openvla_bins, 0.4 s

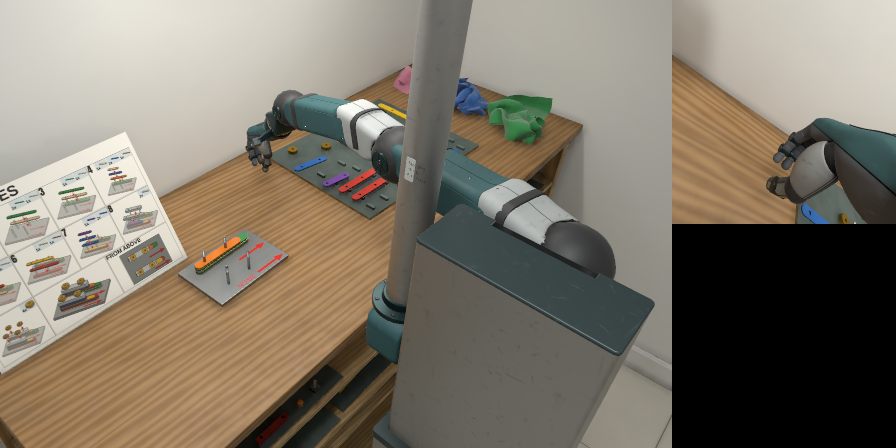R -184 -149 1472, -4 75 66, -59 -55 59, 20, tips 15 29 124, 24 64 125, 6 65 125. Base. Camera 924, 3 -77 -64

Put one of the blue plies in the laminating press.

128 128 128 128 128 128 53 128 128 128 128 128 128 128 128 128 210 129 132
